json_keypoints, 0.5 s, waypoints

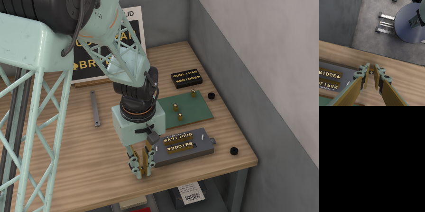R 633 159 39, 0 0 -100, -87 50 0, 15. Base. Camera 30 -366 1077, 57 43 -70, 59 -81 -1
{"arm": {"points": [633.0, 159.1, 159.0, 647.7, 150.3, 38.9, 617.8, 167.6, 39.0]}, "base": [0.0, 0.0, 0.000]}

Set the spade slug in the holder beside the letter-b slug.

{"arm": {"points": [671.0, 142.9, 208.6, 681.4, 140.8, 88.7, 661.7, 145.1, 88.6]}, "base": [-0.3, 0.3, 0.000]}
